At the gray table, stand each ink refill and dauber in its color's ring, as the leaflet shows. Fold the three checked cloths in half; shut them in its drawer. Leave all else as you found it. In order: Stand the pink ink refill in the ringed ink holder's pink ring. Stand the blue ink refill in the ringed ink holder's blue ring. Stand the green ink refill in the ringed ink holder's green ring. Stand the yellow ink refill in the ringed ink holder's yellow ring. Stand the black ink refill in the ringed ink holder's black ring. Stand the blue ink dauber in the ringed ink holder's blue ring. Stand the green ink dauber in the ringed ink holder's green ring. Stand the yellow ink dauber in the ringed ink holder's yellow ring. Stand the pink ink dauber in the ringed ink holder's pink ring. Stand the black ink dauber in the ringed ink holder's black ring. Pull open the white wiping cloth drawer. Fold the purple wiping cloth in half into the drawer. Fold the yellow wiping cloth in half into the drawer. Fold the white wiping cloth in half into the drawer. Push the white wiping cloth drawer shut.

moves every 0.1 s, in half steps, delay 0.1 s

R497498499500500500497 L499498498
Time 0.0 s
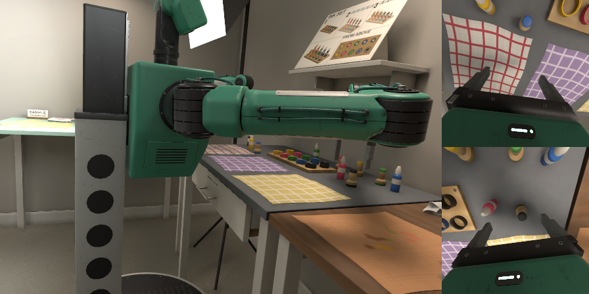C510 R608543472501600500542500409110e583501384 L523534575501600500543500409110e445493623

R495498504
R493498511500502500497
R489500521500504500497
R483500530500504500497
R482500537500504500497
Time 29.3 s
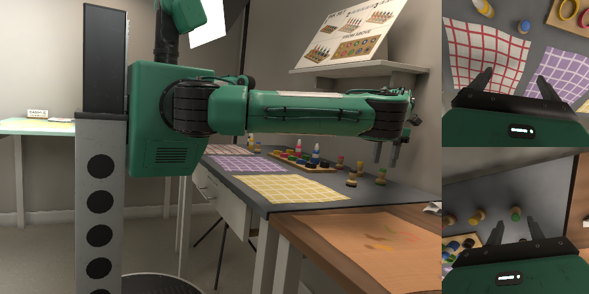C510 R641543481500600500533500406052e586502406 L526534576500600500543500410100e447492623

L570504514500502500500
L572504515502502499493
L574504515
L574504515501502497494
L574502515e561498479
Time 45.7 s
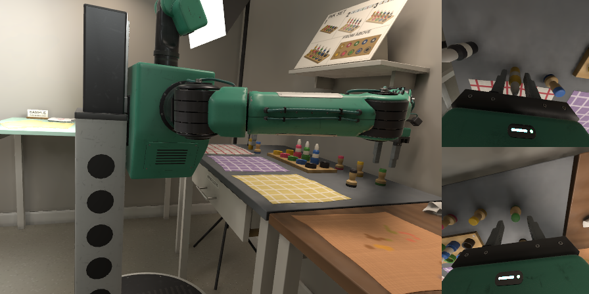C510 R641543481500600500533500406052e586501406 L542553609500600500533500406038e451502623

hold
L499498498500500500497
hold
L497496499500500500497
hold
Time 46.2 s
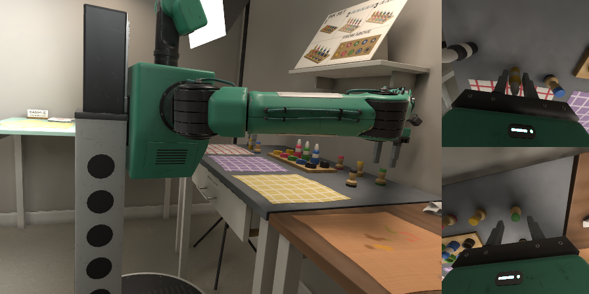C510 R641543481500600500533500406052e586501406 L542553609500600499533499406032e451502623

L499498498500500500497
hold
L499498498500500500497
hold
L497498497502500499497
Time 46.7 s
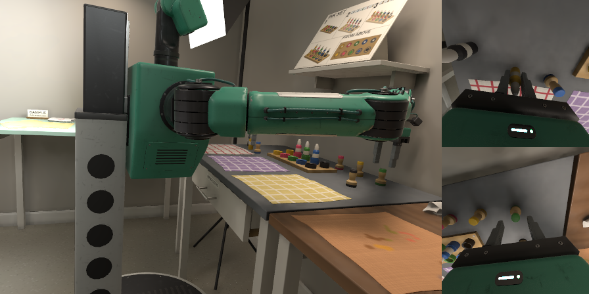C510 R641543481500600500533500406052e586501406 L542553609500600499533499406025e451502623

hold
L499498498500500500500
L500498500500500500497
hold
L499498498500500500500
hold
L499490498
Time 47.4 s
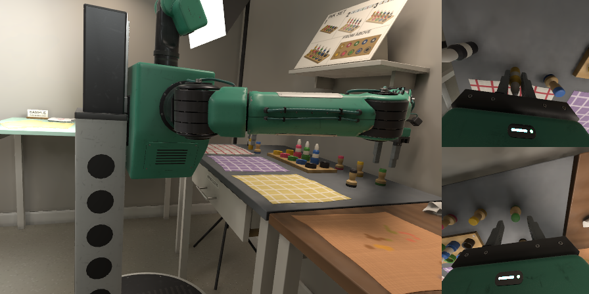C510 R641543481500600500533500406052e586501406 L542553609500600500533500406024e451502623

L503476497
L511460494
L521448488e531478492
L535452478e547476489
L550466468e560480484
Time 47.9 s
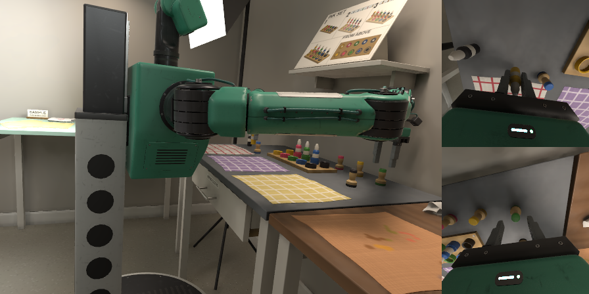C510 R641543481500600500533500406052e586501406 L546545607500600500533500406024e454499622

L560482460
L563490457
L562492455
L560492456
L562494455
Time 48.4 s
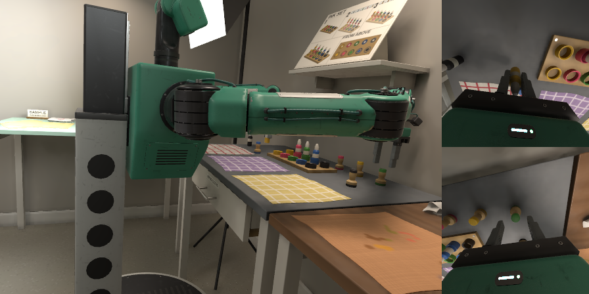C510 R641543481500600500533500406052e586501406 L562541596500600499533500406024e470495617

L561494453e570492465
L559496452e565488463
L556496449502500499500e564494461
L550498447
L543498450
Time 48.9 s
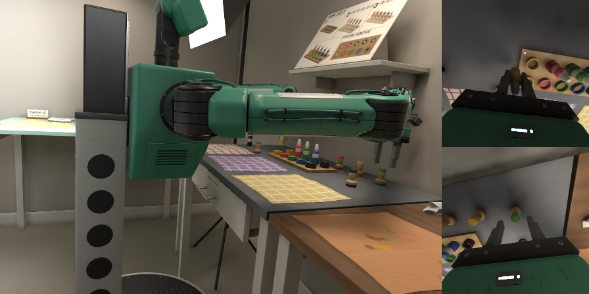C510 R641543480500600500533500406052e586501406 L578540584499600500533500406024e488493608

L530500461
L520500473
L511500483
hold
hold
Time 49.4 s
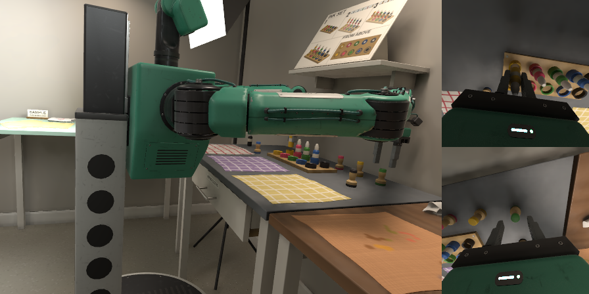C510 R641543480500600500533500406052e586501406 L585541575499600500533500406024e497494601

hold
hold
hold
L496498501
hold
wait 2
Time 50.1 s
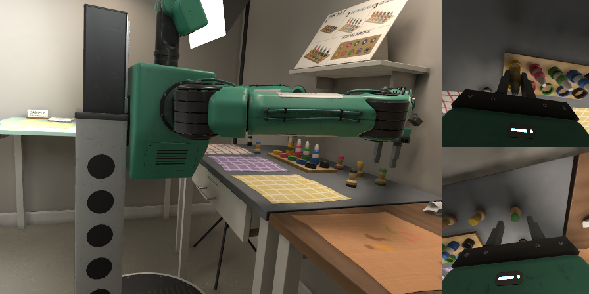C510 R641543480500600500533500406052e586501406 L585541576500600500533500406024e496494601

L497500499
L498502501
L498506501
L496508501
L496510500
L497508499
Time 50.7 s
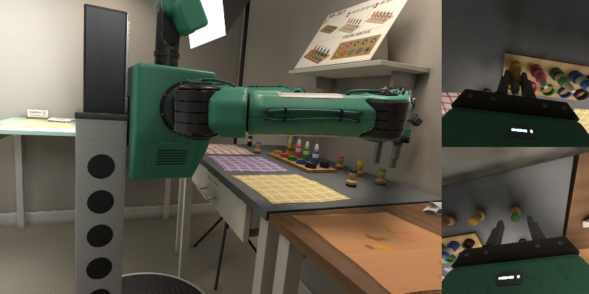C510 R641543480500600500533500406052e586501406 L585543576500600500533500406024e496495602

L497508499
L497510499
L497510499
L498510501
L498510501
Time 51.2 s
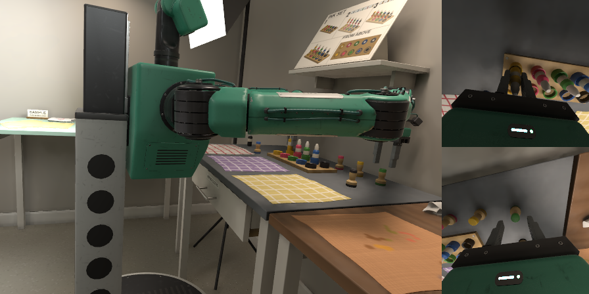C510 R641543480500600500533500406052e586501406 L585546576500600500533500406024e496496602

L497496499
hold
hold
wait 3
L498498501
L500498500
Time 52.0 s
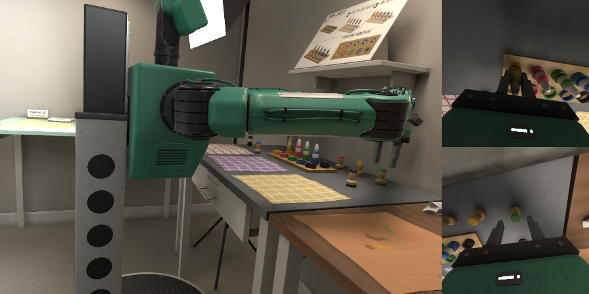C510 R641543480500600500533500406052e586501406 L585546576500600500533500406024e496496602

L499500498
L499504498
L499508498
L497510499
L497508499
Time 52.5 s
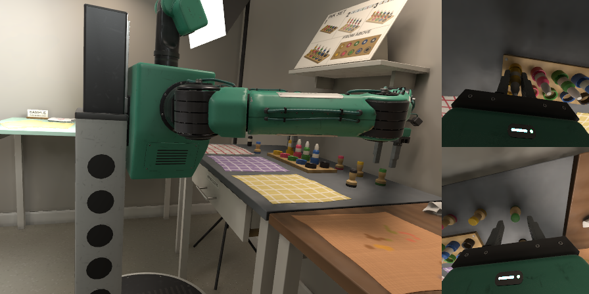C510 R641543480500600500533500406052e586501406 L585547576500600500533500406024e496497602

L498508501
L498510501
L498510501
L497508499
L497506499
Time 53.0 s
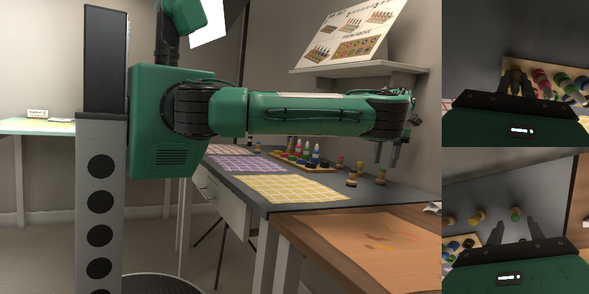C510 R641543480500600500533500406052e586501406 L585550576500600500533500406024e496499602

L497498499
hold
hold
hold
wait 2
L498498501500500500518
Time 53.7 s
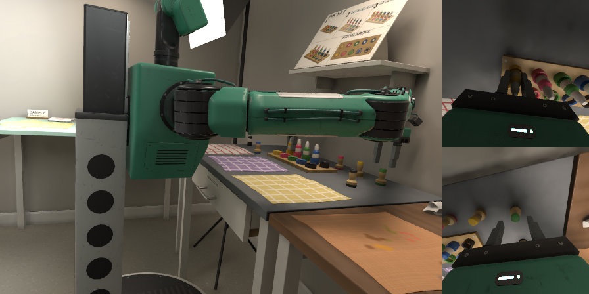C510 R641543480500600500533500406052e586501406 L585550576500600500533500406024e496499602

hold
hold
hold
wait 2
L487490494
L472480489
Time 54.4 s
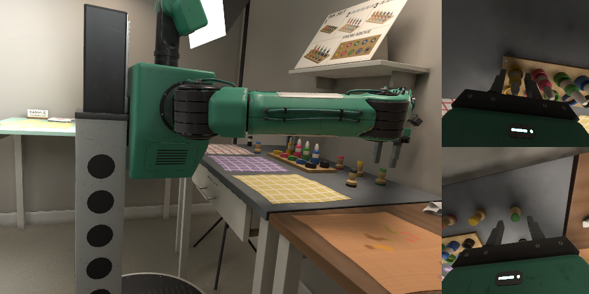C510 R641543480500600500533500406052e586501406 L585550576500600500533500406042e496499602

L455468487
L444462493500498500503
L444464517
L449474545
L455484562e450494527
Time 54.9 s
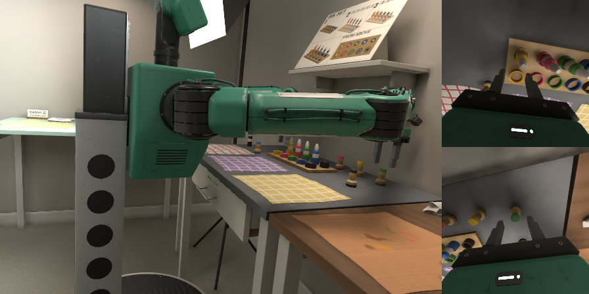C510 R641543480500600500533500406052e586501406 L574542575500600501534500406045e488496608

L460488569498500501504
L461488572
L461488572500500500500
L460488571
L460488571500500500504e455496517
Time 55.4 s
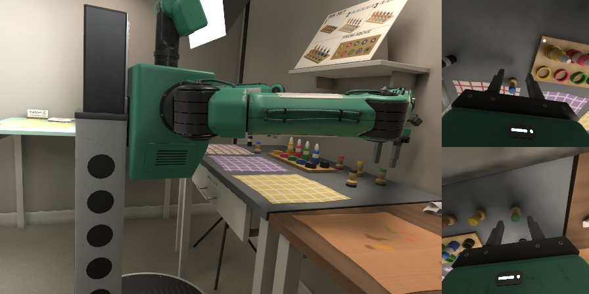C510 R641543480500600500533500406052e586501406 L563539594500600500534500406049e474496616

L460488571
L461488572
L461490572
L463492572502500499503
L465492571
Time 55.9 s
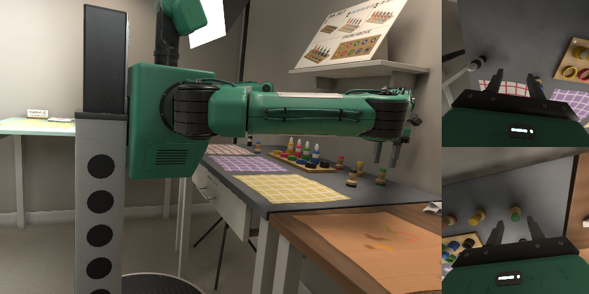C510 R641543480500600500533500406052e586501406 L553537614500600499533499406053e461496620

L466496573
L467504572e481502505
L472514566e484502504
L482532543
L491548516
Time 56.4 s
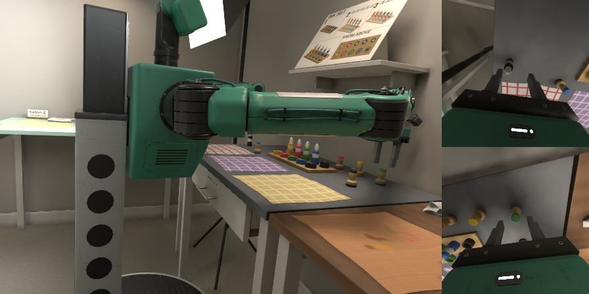C510 R641543481500600500533500406052e586501406 L545537631500600500533499406056e453497622

L496542501
L499528498
L499512496
hold
L499496498
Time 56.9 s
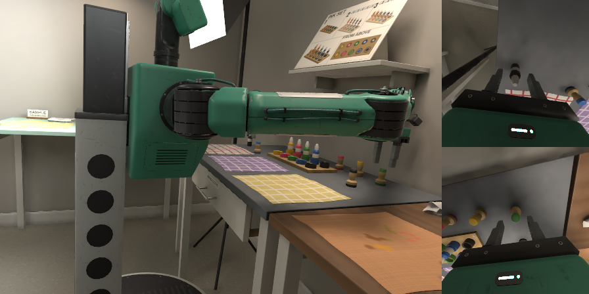C510 R641543481500600500533500406052e586501406 L543547636500600500533500406056e452501623

hold
hold
hold
L500496496
hold
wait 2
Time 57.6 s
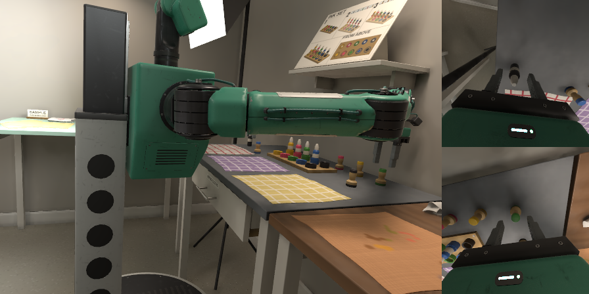C510 R641543481500600500533500406052e586501406 L544547635500600500533500406056e452501623

L499504498500500500496
L499508498500500500490
L499512498
L497514497500500500495
L497516497
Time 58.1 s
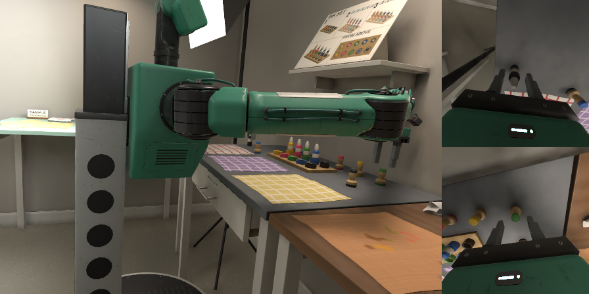C510 R641543481500600500533500406052e586501406 L544549635500600500533500406041e452501623

L497516499500500500497
L499514498
L499508498
L499502496
hold
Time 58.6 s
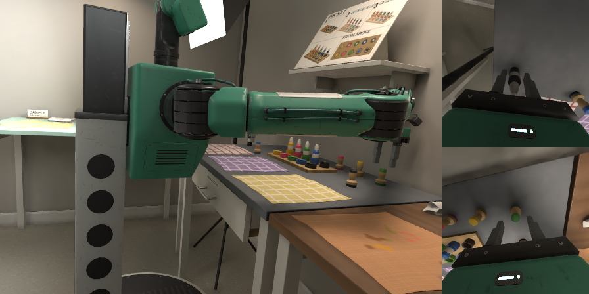C510 R641543481500600500533500406052e586501406 L543553635500600500533500406038e452503623

hold
hold
L499498498500500500497
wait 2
L499496498500500500497
hold
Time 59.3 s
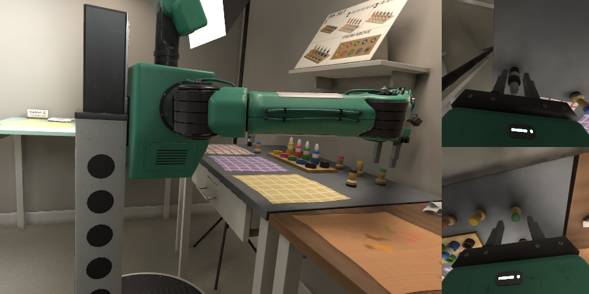C510 R641543481500600500533500406052e586501406 L543554635500600500533500406035e452503623

L499496498500500500497
hold
L497498499500500500497
hold
L499498498502500499497
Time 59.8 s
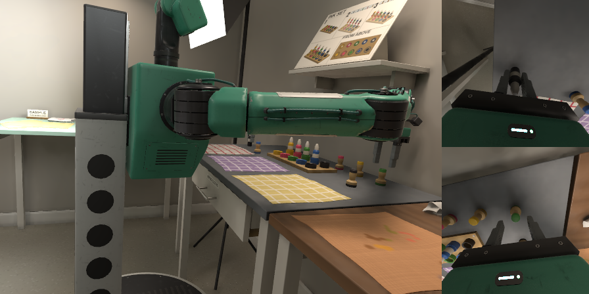C510 R641543481500600500533500406052e586501406 L543553635500600499533499406026e452503623

hold
L499498496500500500497
hold
L499498498500500500497
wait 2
L500480496
L501462491
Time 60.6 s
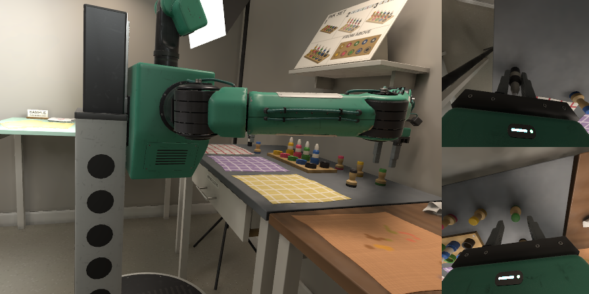C510 R641543481500600500533500406052e586501406 L543553635500600500533500406024e452503623

L508446476e516478496
L515444460e521476494
L524458440e531480492
L531480424
L535490416
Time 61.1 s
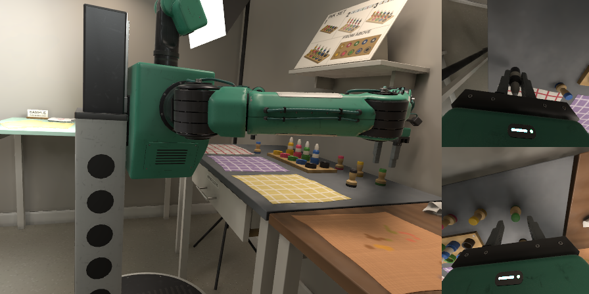C510 R641543480500600500533500406052e586501406 L547542627500600500533500406024e455498622

L535494416
L536494416
L536496414e549490483
L534496414
L533494417
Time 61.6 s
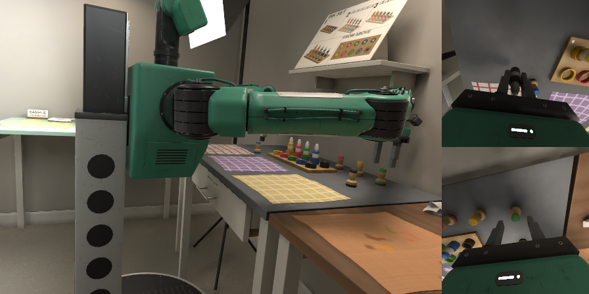C510 R641543481500600500533500406052e586501406 L557541605500600500533500406024e466497619

L535494416
L535494416
L535496416500502500500e560492471
L535496416
L535494416500500500500
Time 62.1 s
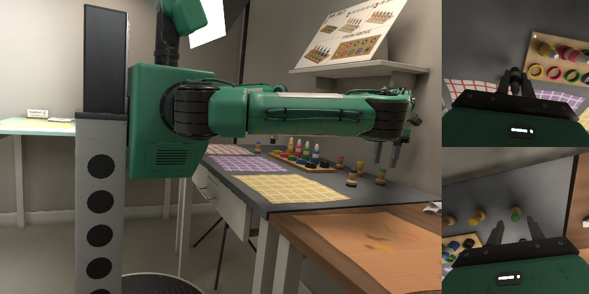C510 R641543481500600500533500406052e586501406 L566540583500600500533500406024e480495613

L532496415
L530498416
L529498414e553494461
L528498415e558492455
L528498415e555496453
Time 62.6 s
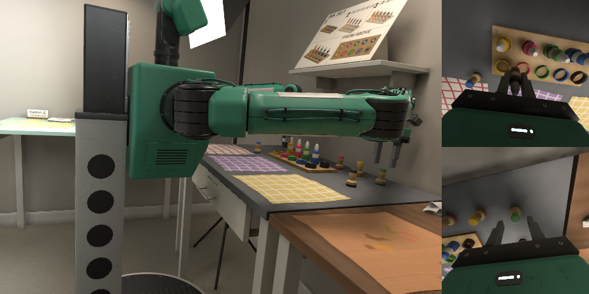C510 R641543480500600500533500406052e586501406 L576540560499600500533500406024e495494603

L528500415e554502452
L530500416e555500447
L528500415e553498443
L528498415e554498439
L528498415e549500439
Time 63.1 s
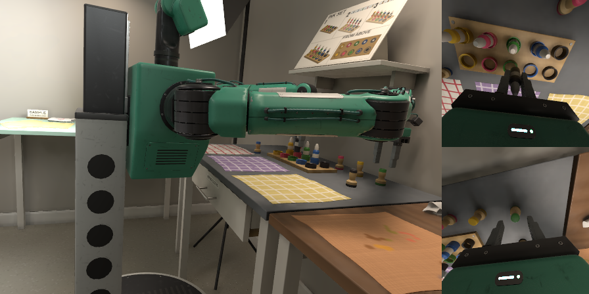C510 R641543480500600500533500406052e586501406 L584540537499600500533500406024e508492590

L531498418
L541500427
L552500444
L557500476
L558500506
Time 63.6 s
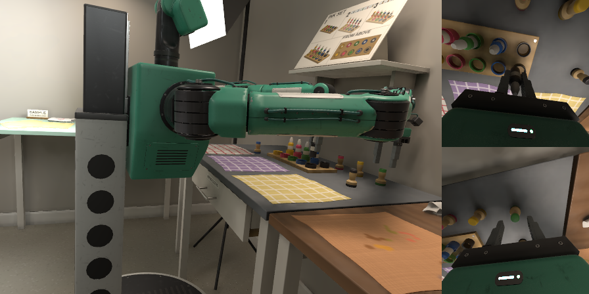C510 R641543480500600500533500406052e586501406 L595540517499600500533500406024e521493572

L545498517
L529498515
L512498508
L501498504
L499498503501500497500
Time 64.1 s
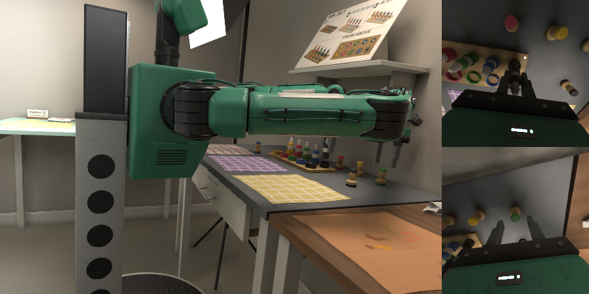C510 R641543480500600500533500406052e586501406 L605541518499600500533500406024e525494564

hold
hold
L496500501
L499502503
L500506504e502500495
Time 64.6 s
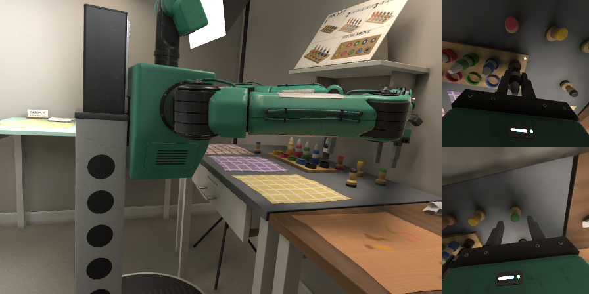C510 R641543480500600500533500406052e586501406 L606541519500600500533500406024e525494564

L500508504
L500508504
L499508503
L496510501
L496510501
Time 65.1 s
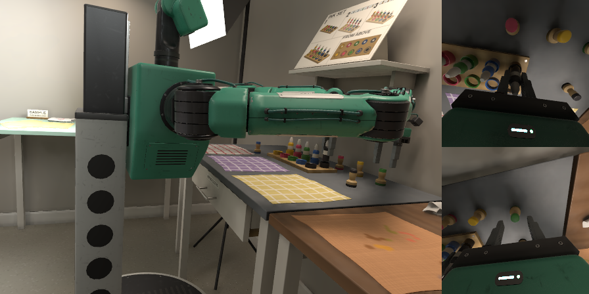C510 R641543480500600500533500406052e586501406 L606544519500600500533500406024e525494564

L496510501
L498510501
L498510501
L498508501
L496508501
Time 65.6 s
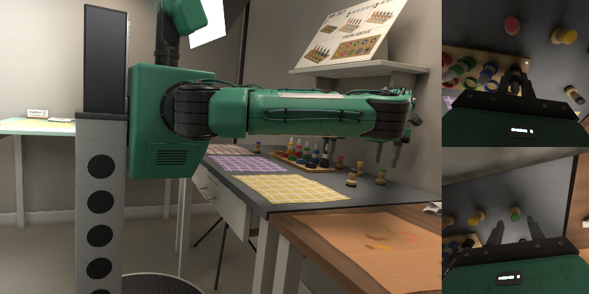C510 R641543480500600500533500406052e586501406 L606547520500600500533500406024e525496564

L496508501
L496510501
L497510499
L497508499
L498498501
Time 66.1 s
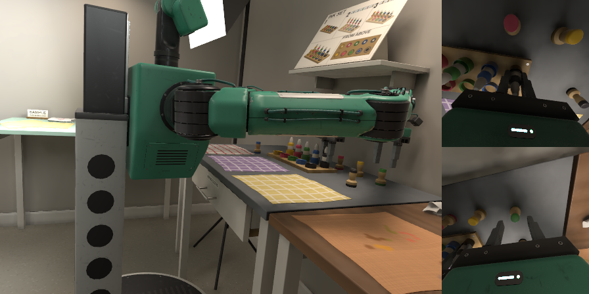C510 R641543480500600500533500406052e586501406 L606550520500600500533500406024e525498565

hold
hold
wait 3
L496498501500500500518
hold
hold
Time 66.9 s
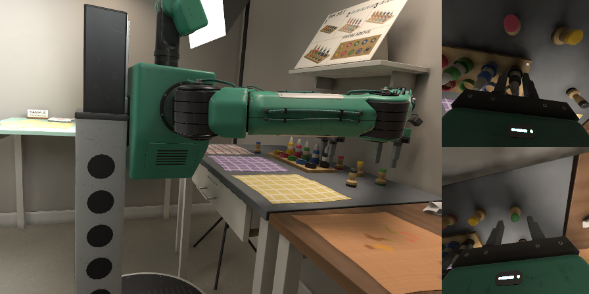C510 R641543480500600500533500406052e586501406 L606550520500600500533500406042e525498565

L497498499
hold
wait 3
L496498501
L495498504
hold
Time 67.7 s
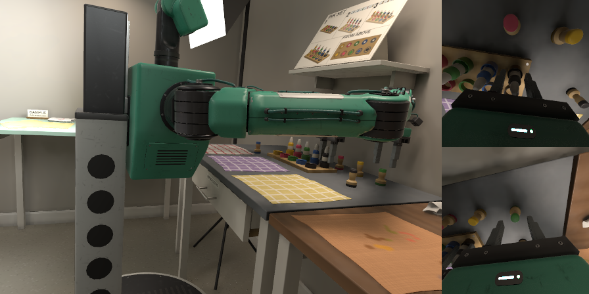C510 R641543480500600500533500406052e586501406 L606550519500600500533500406042e525498565

hold
hold
L485490495
L470478490
L453466488
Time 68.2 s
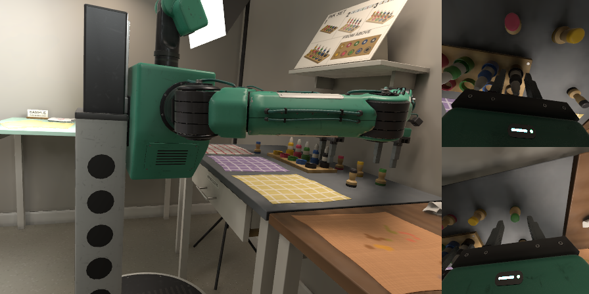C510 R641543480500600500533500406052e586501406 L605549519500600500533500406042e525498566

L441460492
L440468516
L442482545498500501503e464490558
L444492566
L446494572
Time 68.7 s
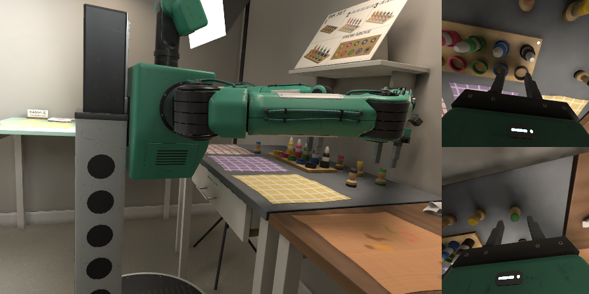C510 R641543480500600500533500406052e586501406 L593542520500600501533500406042e518494578

L448496573
L450496572
L450498572e450500553
L450498572501500502503
L448496573
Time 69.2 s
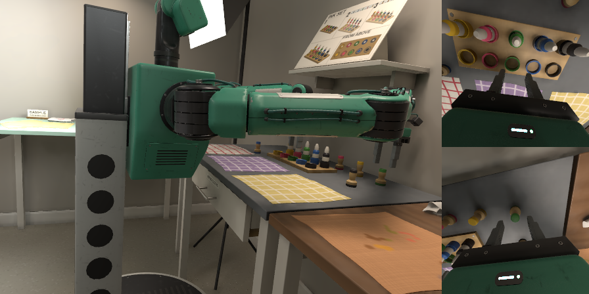C510 R641543480500600500533500406052e586501406 L578541541500600500533500406045e503494595

L450496570
L450496570
L450496570
L450498570e438504539
L450502570500500500503e438500534
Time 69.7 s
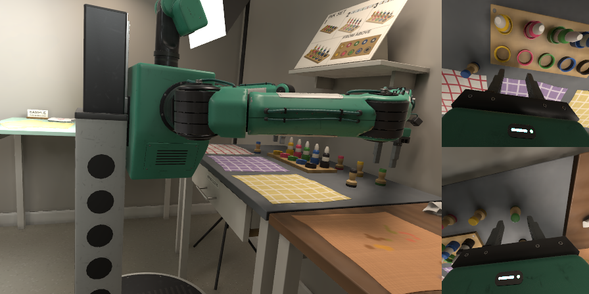C510 R641543480500600500533500406052e586501406 L565541560500600500533500406048e487496609

L450504572
L452506570
L457508561
L462508553
L472506538
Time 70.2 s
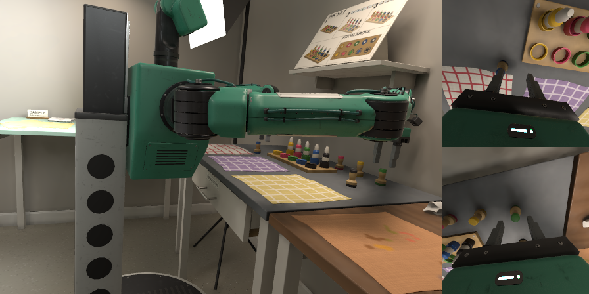C510 R641543481500600500533500406052e586501406 L552543579500600500533500406051e469497618

L481504524
L491502510
L496500501
hold
hold
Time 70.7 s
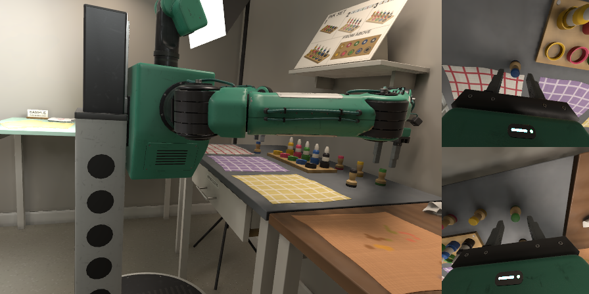C510 R641543481500600500533500406052e586501406 L548544585500600500533500406051e463499620

hold
hold
L501498497
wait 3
L497502497
L497506497500500500495
L499514498
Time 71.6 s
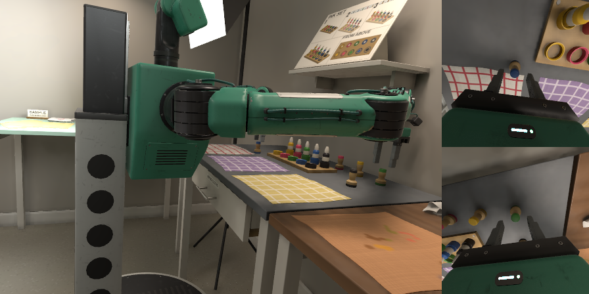C510 R641543480500600500533500406052e586501406 L548545585500600500533500406051e463499620

L500518500500500500490
L499520498
L499520498500500500496
L497520499
L497518499
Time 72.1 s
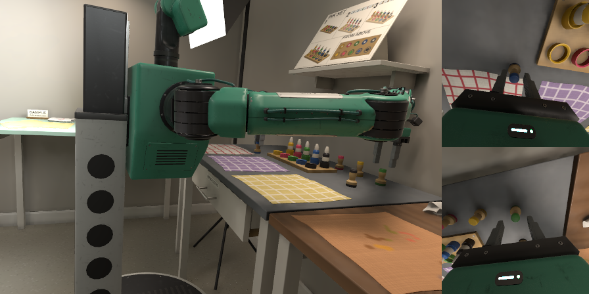C510 R641543480500600500533500406052e586501406 L549550585500600500533500406037e463501620

L499512498e504498499
L499506498e504494499
Le504498499
hold
hold
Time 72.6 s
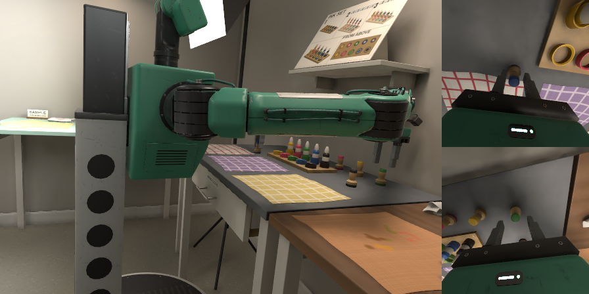C510 R641543480500600500533500406052e586501406 L549553585500600500533500406037e463501620

hold
L499498498500500500497
hold
L497498499500500500497
L498498501
L498498501500500500497
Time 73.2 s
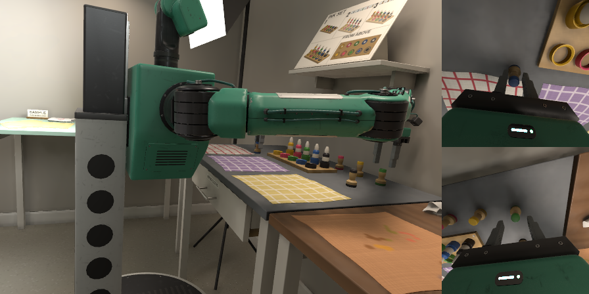C510 R641543480500600500533500406052e586502406 L549553585500600500533500406031e463501620

hold
L499498498500500500497
hold
L499498498500500500497
hold
